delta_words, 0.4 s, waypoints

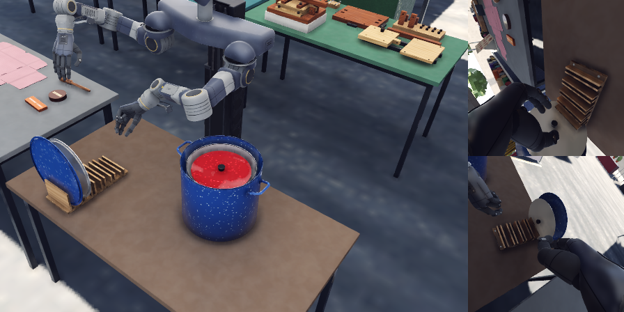R -620 943 1667, 0 99 14, -3 14 -99, 19, tips 51 87 76, 21 120 117, 4 123 122, -13 124 115, -30 109 99. L -394 1119 1467, -40 58 -71, 70 -31 -64, 39, tips 15 -20 125, 24 -74 125, 6 -74 125, -10 -40 66, -21 -39 60. Base. Camera 1345, 3 64 77, 100 -5 0

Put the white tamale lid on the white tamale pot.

R down 1 open 1t500500499i500500500r500500500l500500500 L left 126 down 54 near 70 tipnear 26 cw 7 tipleft 10t500500500i500500500m500500500r500500500l501500499 B500500500
